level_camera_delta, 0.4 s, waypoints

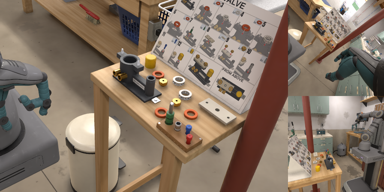R -149 341 371, 0 100 0, 77 0 64, 29, tips 13 9 105, 13 65 105, 5 37 62. Base. Camera 644, 5 62 79, 100 -7 0

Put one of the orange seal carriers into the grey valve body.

R593527641500500500505t500498500i500507500m500500500 B500500500
